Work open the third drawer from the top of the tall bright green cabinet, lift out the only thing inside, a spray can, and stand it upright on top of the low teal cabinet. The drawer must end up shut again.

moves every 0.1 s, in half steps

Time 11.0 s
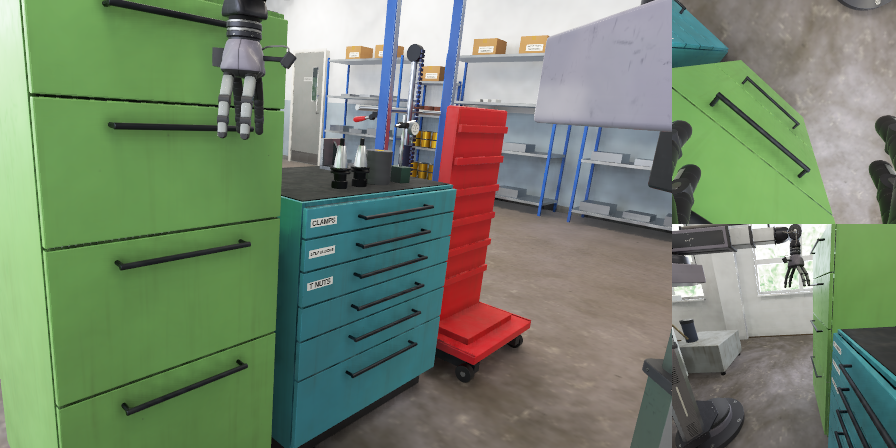C514 R456512469500600500501500400126t518426647i518574647m482574647r482426647e475451452

hold
R496500495503494495500t500506500i500494500m500494500r500506500
R491498489509482487500t500512500i500489500m500489500r500511500
R483496478517470476500t500511500i500489500m500489500r500511500
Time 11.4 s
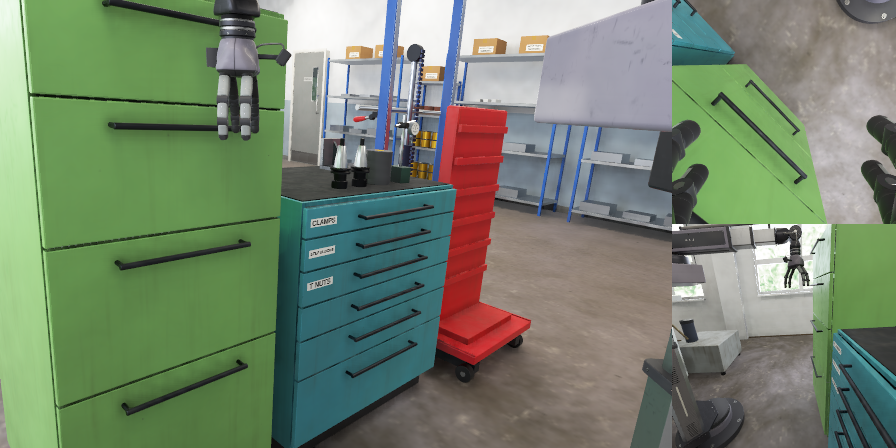C514 R455512468506600505509504401114t518435647i518565647m482565647r482435647e472451449

R476488471521460466500t500509499i500490499m500490499r500510499
R470480466526454460500t500505500i500496500m500496500r500504500
R465470466527454458500t500501500i500501500m500501500r500499500
R463460462530454458500t500504501i500487501m500487501r500513501
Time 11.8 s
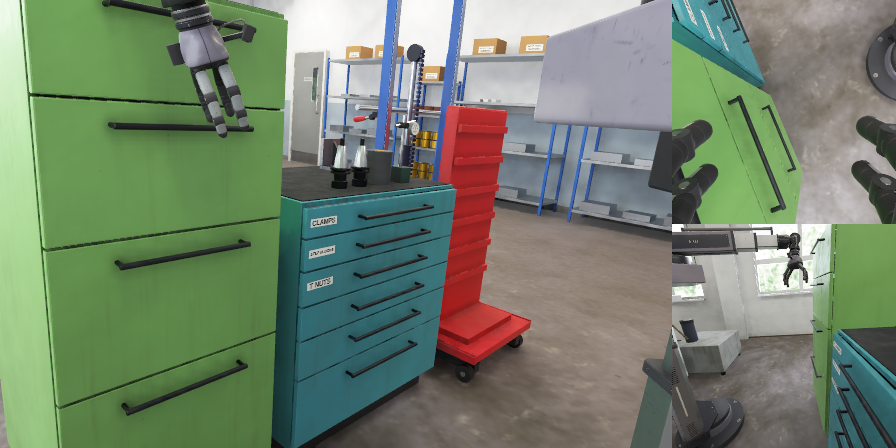C514 R450507461529591529544514411104t518441647i518560647m482560647r482439647e455451433

R458452458530456458500t500498500i500498500m500498500r500502500
R455444453530458458500t500501500i500496500m500496500r500504500
R451436448530460458500i500505499m500505499r500495499
R455438449527466462500
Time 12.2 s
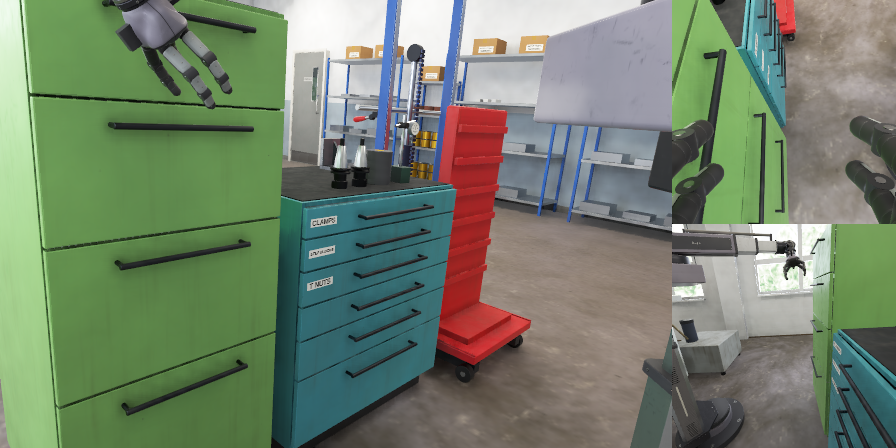C514 R440494452541570558573513433098t518442647i518556647m482556647r482444647e440451410

R464448457522476472500
R478468475514486483500
R490486490
hold
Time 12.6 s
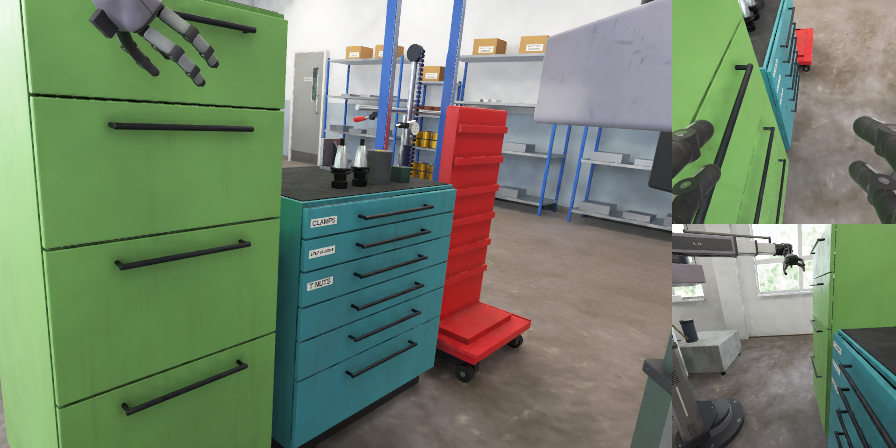C514 R436488447542561568580511441100t518442647i518558647m482558647r482442647e434451399

hold
hold
R502502501
R502508501e502508501
R500516500e500518500
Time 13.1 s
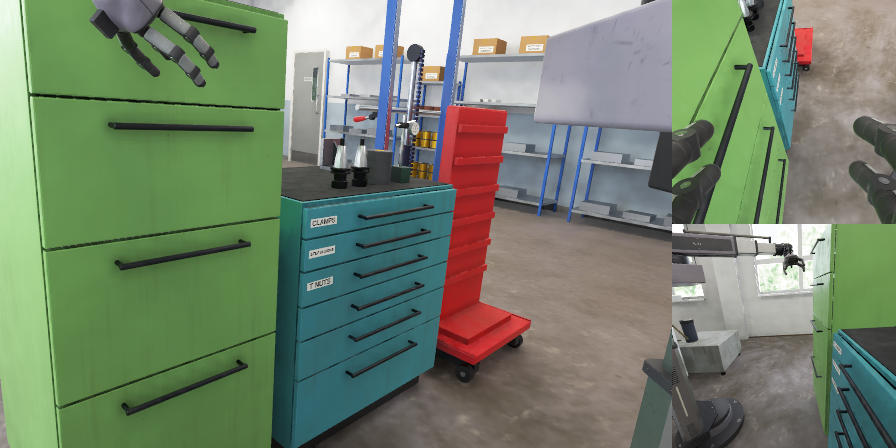C514 R436488447542561567580511440100t518442647i518558647m482558647r482442647e434451399

R500526500e498526499
R500532500e500534500
R500540500e500538500
R500546500e502542501
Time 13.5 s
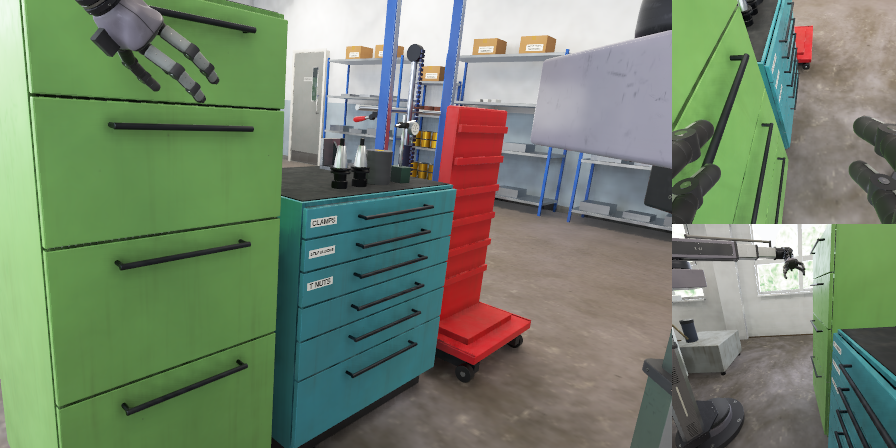C514 R436495447542561567580511440100t518442647i518558647m482558647r482442647e434458399

R500554500e502546501
R500556500e503544502
R500556500e502546501
R500554500e502546501
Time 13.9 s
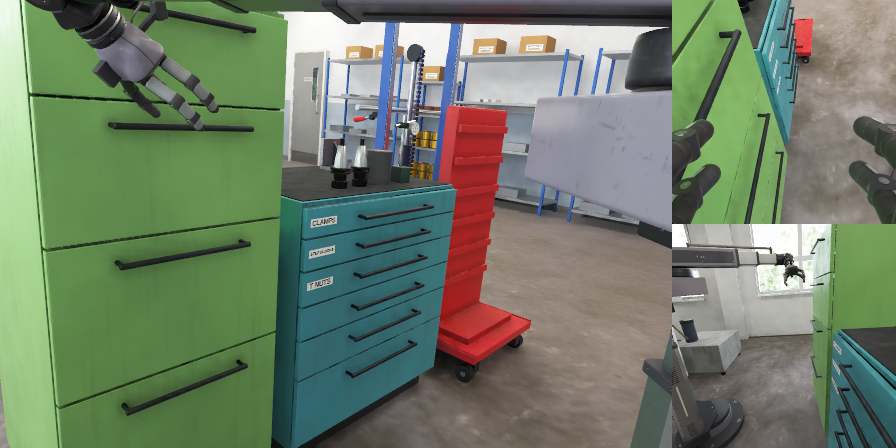C514 R436506447542562566580511440100t518442647i518558647m482558647r482442647e435468399

R500550500e500544500
R500552500e500546500
R500552500e500546500
R500552500e500544500
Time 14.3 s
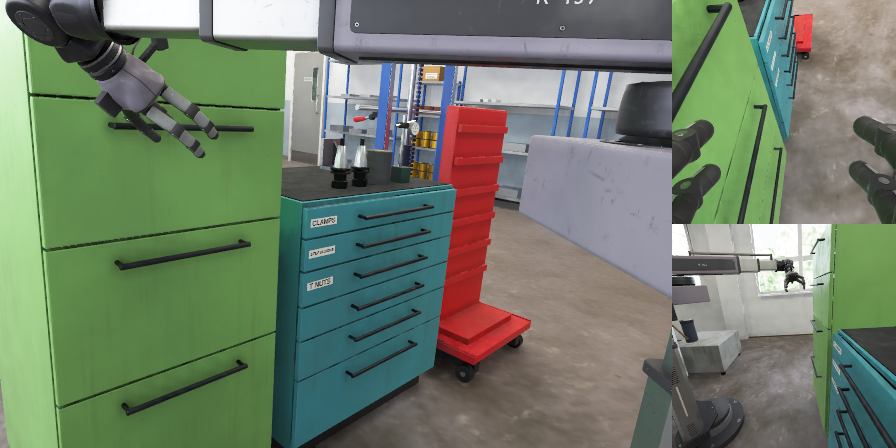C514 R436516447542562566580511440100t518442647i518558647m482558647r482442647e435478399

R500552500e500546500
R500552500e500546500
R500552500e500544500
R500552500e500544500
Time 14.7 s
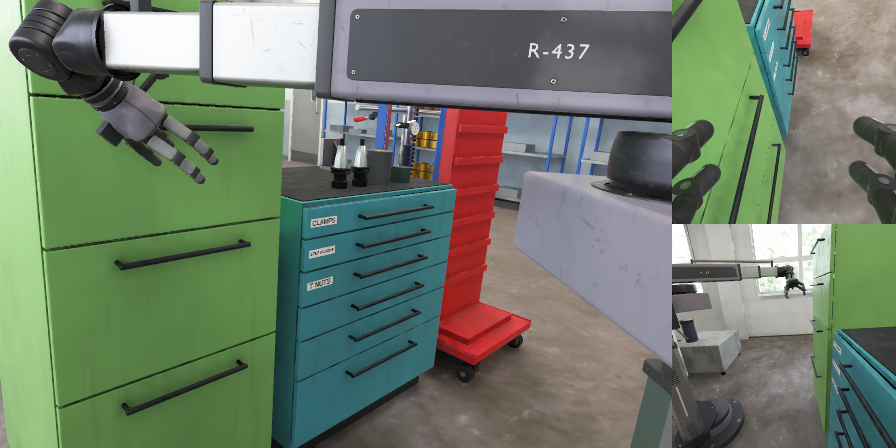C514 R436525447542562566580511440100t518442647i518558647m482558647r482442647e435488399

R500552500e500544500
R500552500e500544500
R500552500e500544500
R500552500e500544500
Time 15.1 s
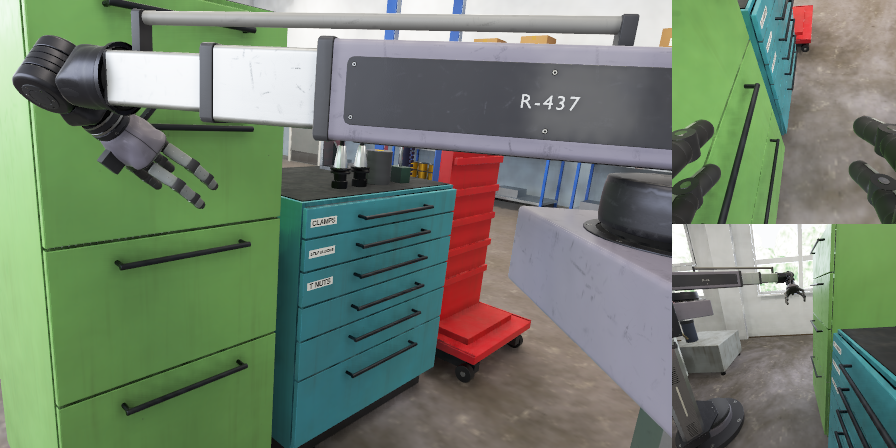C514 R436535447541562566580511440100t518442647i518558647m482558647r482442647e435498399

R500550500e500546500
R500550500e500546500
R500552500e500544500
R500552500e502544501
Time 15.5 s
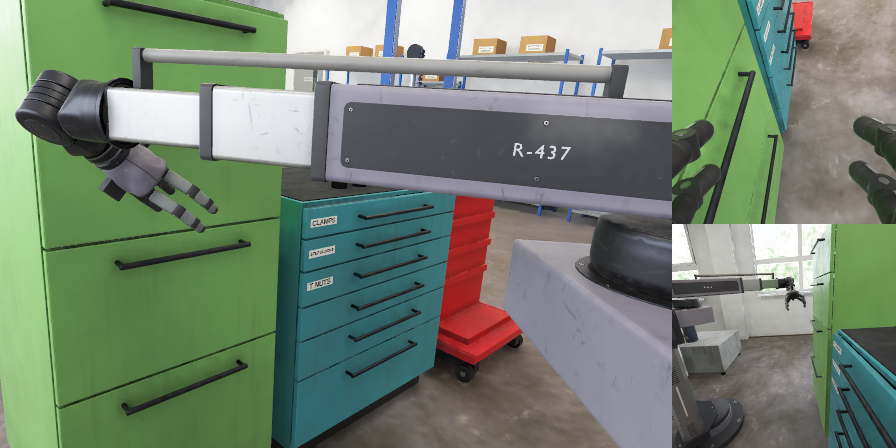C514 R436546447542562566580511440100t518442647i518558647m482558647r482442647e435508399

R500552500e500546500
R500550500e500546500
R500550500e500546500
R500550500e500544500
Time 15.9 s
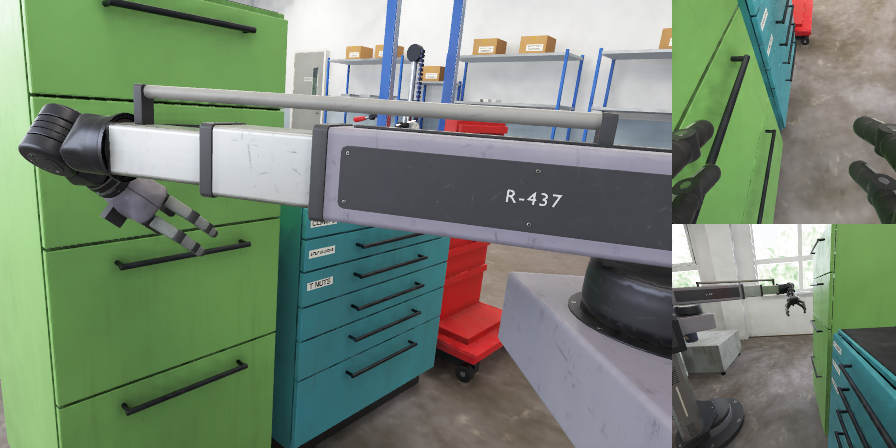C514 R436555447542562567580511440100t518442647i518558647m482558647r482442647e435518399

R500550500e500544500
R500548500e501544498
R500542500e498544496
R500532500e498536496
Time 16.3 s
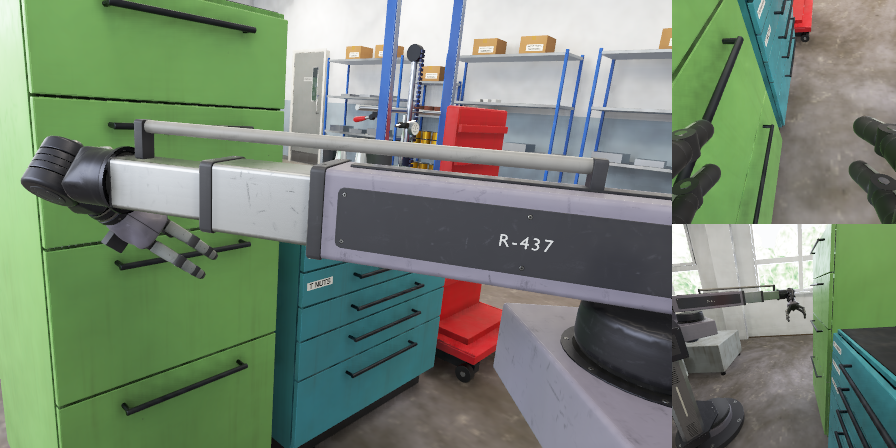C514 R436565447542561567580511440100t518442647i518558647m482558647r482442647e434528399

R500522500e500524497
R500512500e498512499
hold
hold
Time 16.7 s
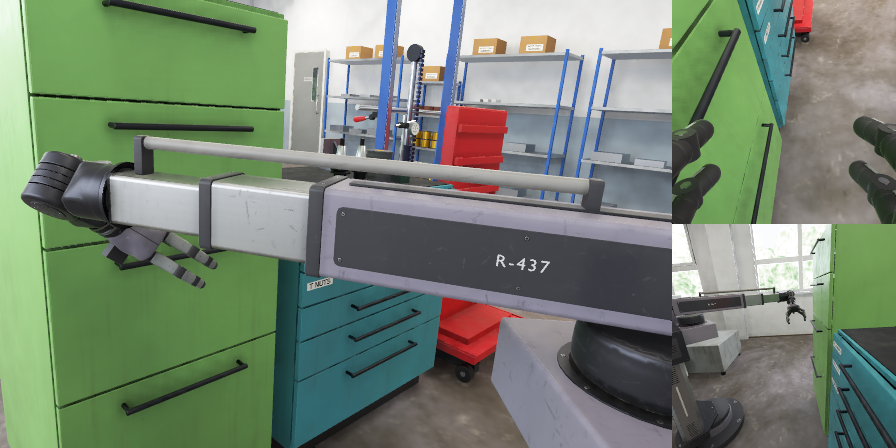C514 R436569447542561567580511440100t518442647i518558647m482558647r482442647e434531399

R497498500
R487500511
R474500523
R464500533
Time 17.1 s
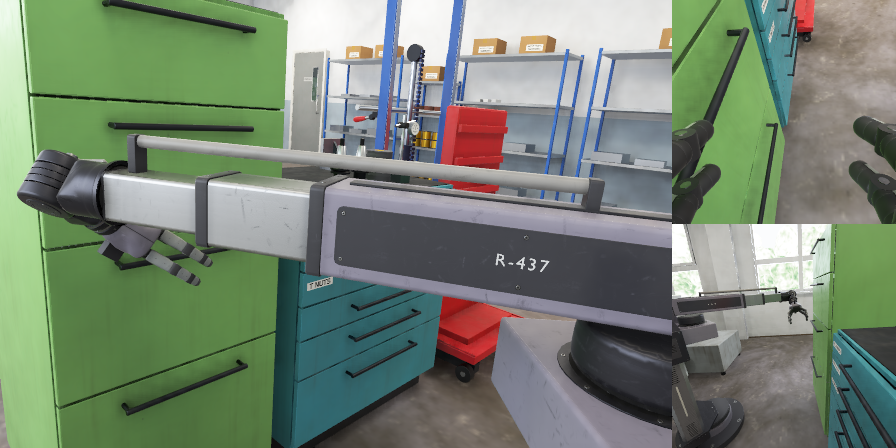C514 R432569451542561567580511440100t518442647i518558647m482558647r482442647e431531401

R459500537
R463502535
R468504531499500502500
R478514521494500505500
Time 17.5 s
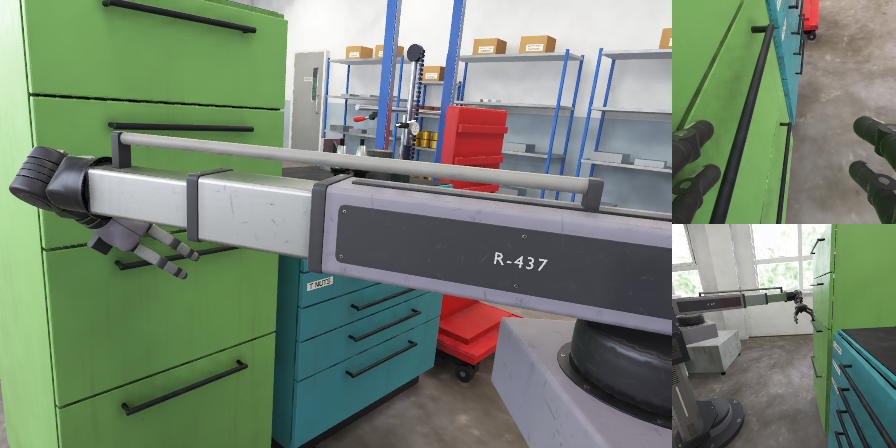C514 R425569458542562567579511440100t518442647i518558647m482558647r482442647e424531408

R488524514490500510500
R497530505487500515500
R499532502484498516500
R500532500483498517500
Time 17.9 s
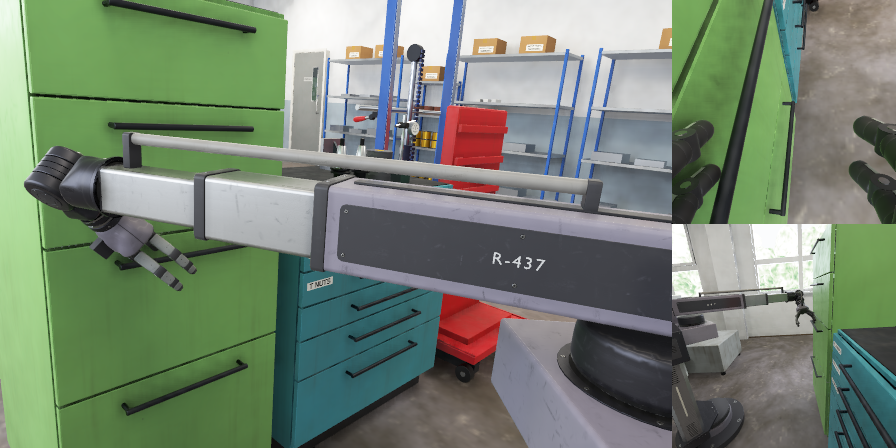C514 R424575459536571561579512439100t518442647i518558647m482558647r482442647e425532412

R500532500482500519500
R502526501484500516500
R503520500486500512500
R507512493
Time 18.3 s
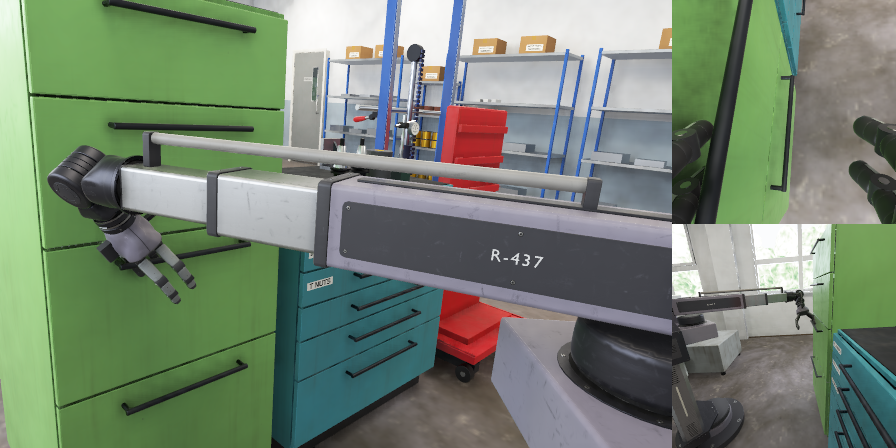C514 R424581458527581552577514438100t518442647i518558647m482558647r482442647e430531417

R514506488496500502500
R516502484
R518500481t500501500r500503501
R522500479t500503500r500507502
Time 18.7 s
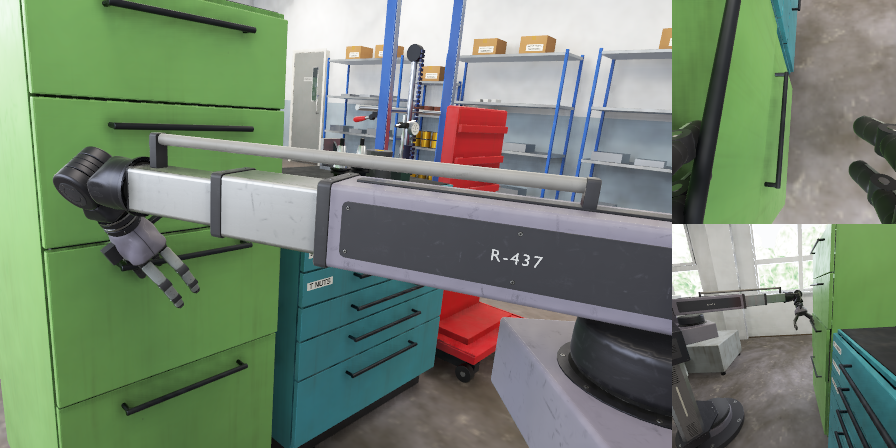C514 R427582456527582551577514437102t519439646i518558647m482558647r482436645e433531415

R526498474t500504500r500509502
R533498467t500504500r500509502
R542500458
R555498446r500508502
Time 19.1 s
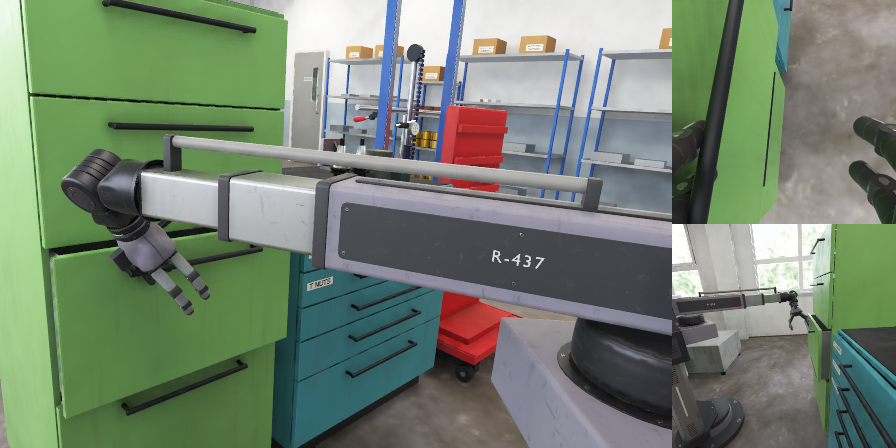C514 R434582449526582551577514437100t519442646i518558647m482558647r482440646e440531410

R565498436r500508502
R572498429500500497500
R574498427499502494500t500502501r500508502
R575496425499504492500
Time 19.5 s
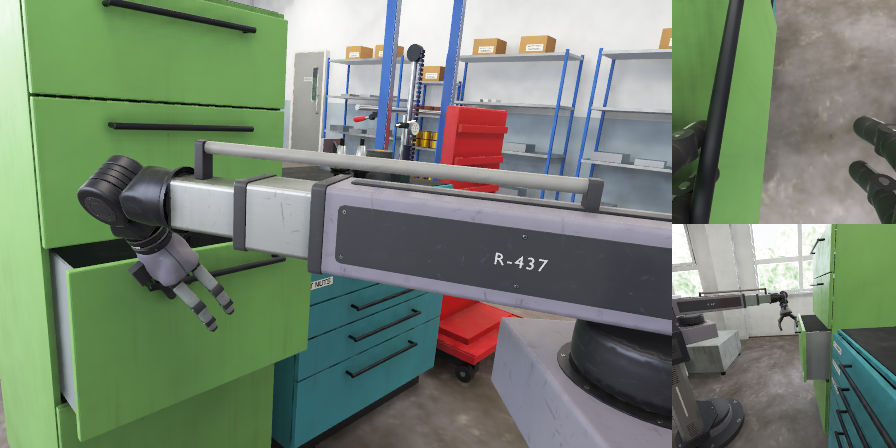C514 R448581434528582551576513436099t519442647i518558647m482558647r482442647e453531397

R572496426500504490500
R572494426498506489500
R571494428496506488500
R572496426496506488500t500501500
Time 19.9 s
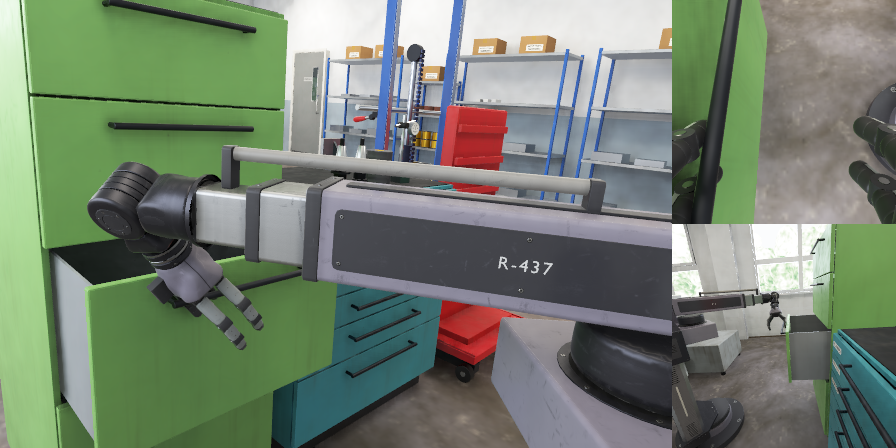C514 R462581419536580548574507433100t519442647i518558647m482558647r482444647e463531385

R570496425497506490500
R569496426497504490500
R565496433497504493500r500503500
R556496444499502494500
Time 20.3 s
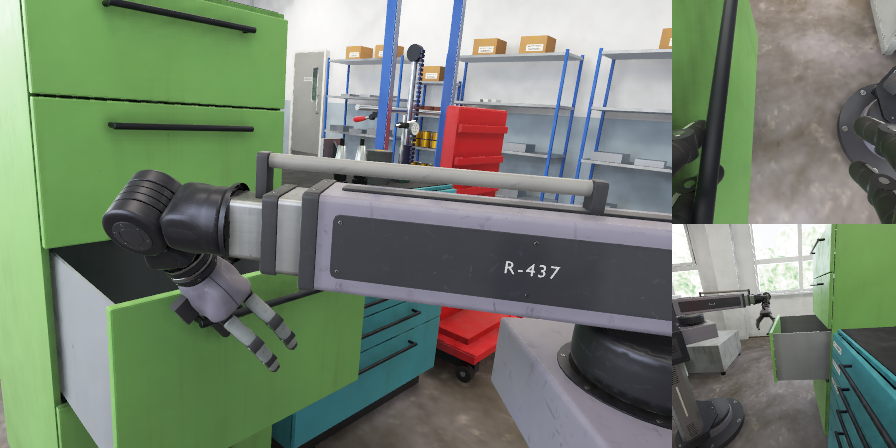C514 R476580405541579545572503431100t519442647i518558647m482558647r482445647e474531374

R543498457r500502500
R531498470
R518500481r500499500
R509500491t500502500
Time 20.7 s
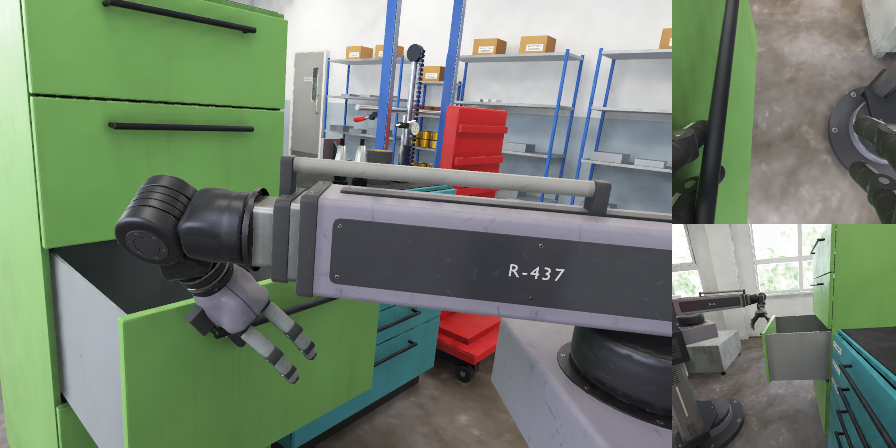C514 R481580400542579546572502431100t518442647i518558647m482558647r482446647e481531369

Rr500498500
hold
Rt500503500r500499500
Rr500499499
R500492500r500499499e499492502
R500476500e499476502
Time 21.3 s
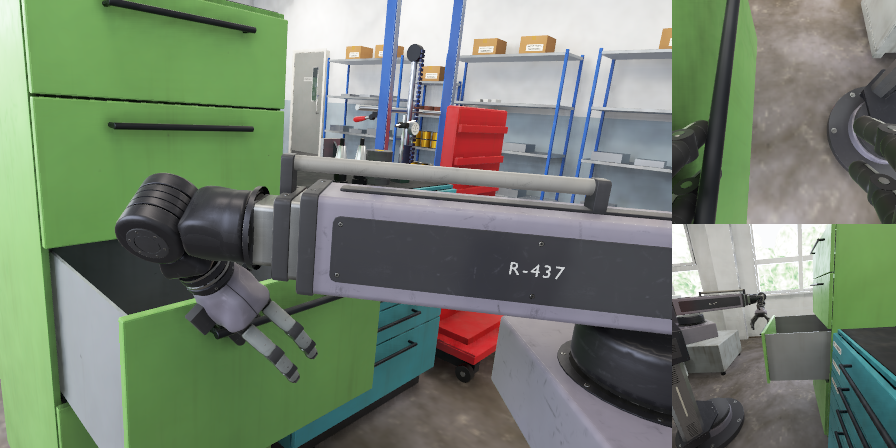C514 R482579400542579545572501431100t518442646i518558647m482558647r482443646e481531368

R501460498r500499500e498462499
R501448498e497456498
R500440500t500499500e493454495
R500442500e494454498
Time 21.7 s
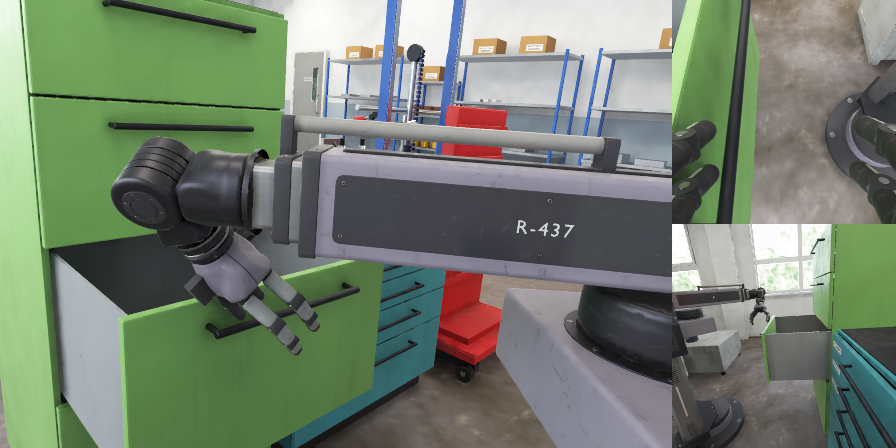C514 R482568399543577547572502431098t518444647i518558647m482558647r482441646e480522368

R500448500t500498500e497456500
R499450502e499456502
R499448502e497456500
R500452500e499454502
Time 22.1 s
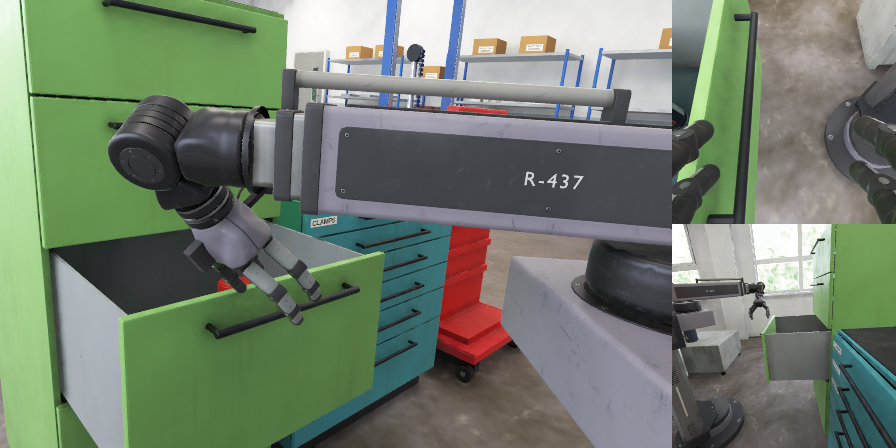C514 R482559400543578546572502431099t518442647i518558647m482558647r482442646e480512368

R500464500e502458504
R500482500e502478504
hold
hold
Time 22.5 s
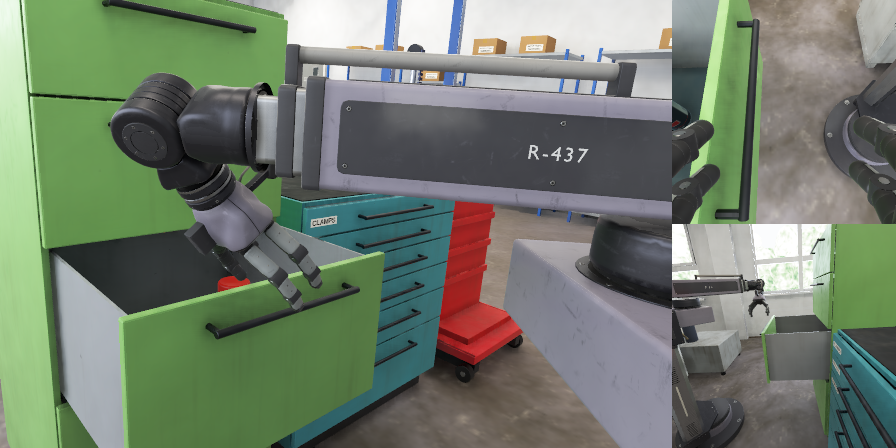C514 R482555399542579545572502431099t518442647i518558647m482558647r482442646e481506368

hold
hold
R491500523497502500500
R481502551
R469504578496500502500
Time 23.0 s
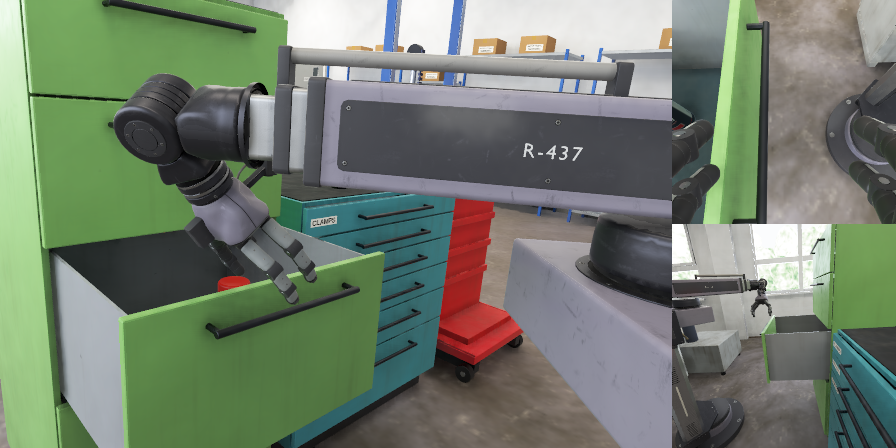C514 R479555407542580544572501430099t518442647i518558647m482558647r482442646e479506373

R463506594
R461506604498500503500
R461506607498500503500
R461504607496500502500
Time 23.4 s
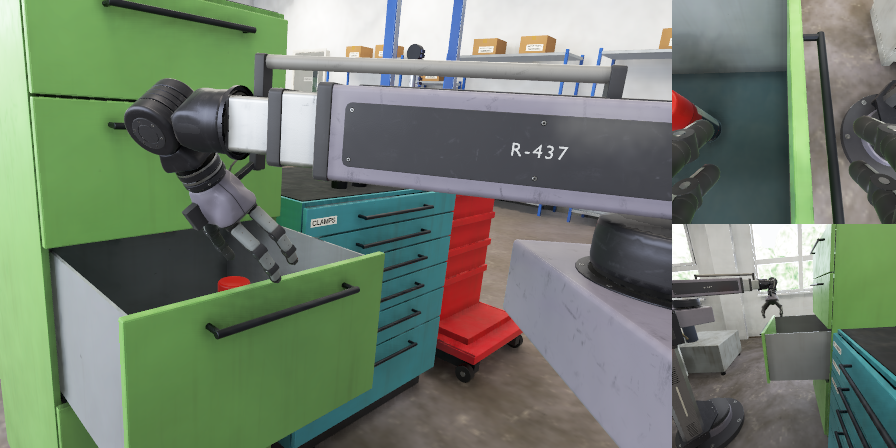C514 R472557426541581542571500430099t518442647i518558647m482558647r482442646e471507392

R462504603496500502500
R467504585498500503500
R477502560
R489500529
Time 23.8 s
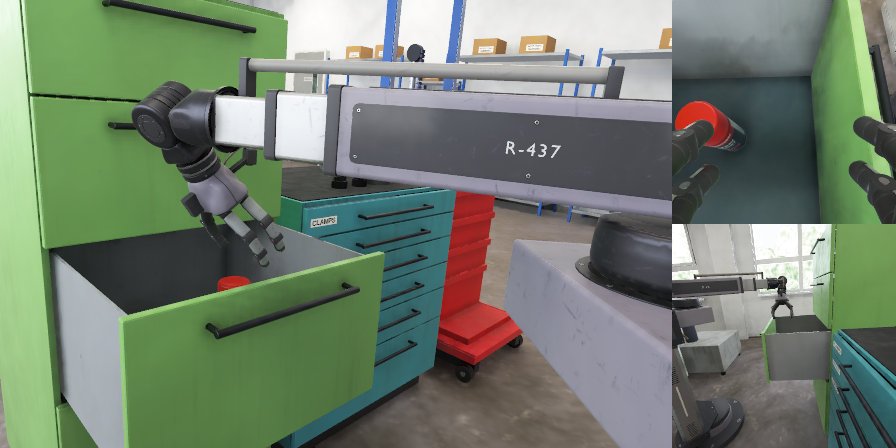C514 R465557445540583540571500430099t518442647i518558647m482558647r482442646e464507409

hold
R500498500
R500500500500500500500
R499502502499502502500t500503500i500497500m500497500r500503500
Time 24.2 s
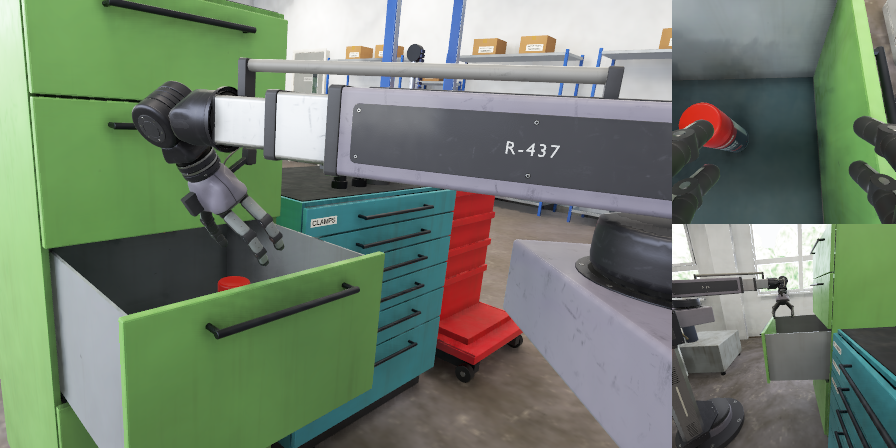C514 R465557445539583540571500430099t518442647i518558647m482558647r482442646e463507410

R495508514495516507500t500505500i500495500m500495500r500506500
R489514529490532510500i500495500m500495500
R481522548487550518500t500503500i500495500m500495500r500506500
R478526558484564526500i500495500m500495500r500506500
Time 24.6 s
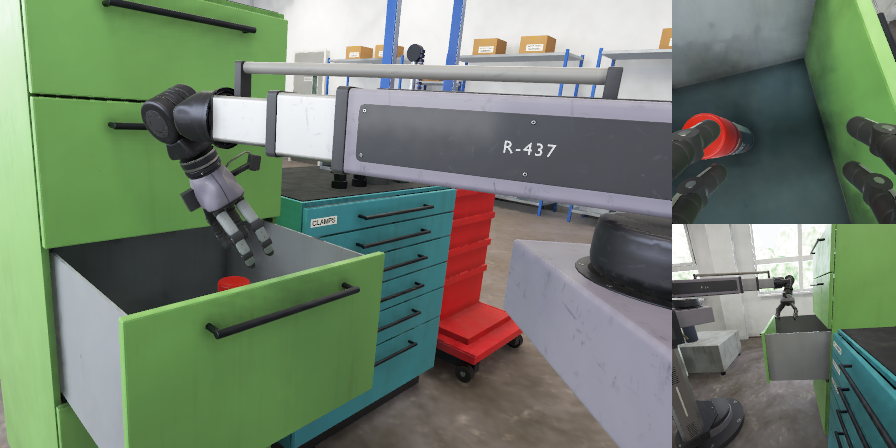C514 R462561452539589523549501413089t518447647i518552646m482552646r482448646e460507422

R478526563486570530500t500502500i500495500m500495500
R479524564491570530500t500502500
R478520563495570531500t500503500r500501500
R479516561499568533500t500501500i500497500m500497500r500503500
